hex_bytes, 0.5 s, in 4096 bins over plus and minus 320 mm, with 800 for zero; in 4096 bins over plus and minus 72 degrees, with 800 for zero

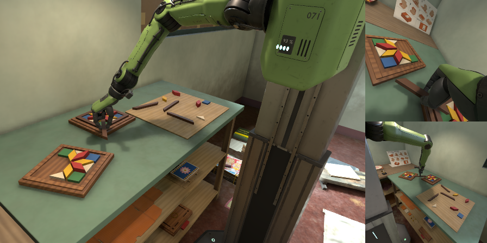R -283 500 851, 2 100 2, -95 2 -32, 5, tips 15 33 124, 15 61 126, 7 45 63, -11 42 56. Base. Camera 572, 4 47 88, 100 -9 0

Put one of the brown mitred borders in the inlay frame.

B6D8BE7E67188239F2FFF800800800800800800800800800800800800800800800
